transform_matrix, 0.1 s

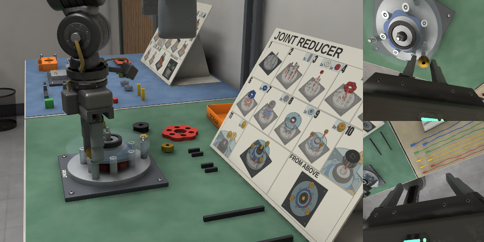R 517 -350 370, 0 0 -100, 0 -100 0, 110. L 440 85 80, 0 0 -100, 33 -94 0, 36. Base. Camera 480 -656 398, 15 93 -34, 99 -16 1
right matrix: 1.000 0.000 -0.001 0.517 0.000 -1.000 0.000 -0.350 -0.001 0.000 -1.000 0.370; gripper: 0.110
left matrix: 0.943 0.332 0.005 0.440 0.332 -0.943 -0.003 0.085 0.004 0.004 -1.000 0.080; gripper: 0.036
base: 0.000 0.000 0.000

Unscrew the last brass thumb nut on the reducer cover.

right matrix: 1.000 0.000 0.000 0.517 0.000 -1.000 0.000 -0.350 0.000 0.000 -1.000 0.370
left matrix: 0.974 0.225 0.004 0.440 0.225 -0.974 -0.003 0.085 0.003 0.004 -1.000 0.080; gripper: 0.000
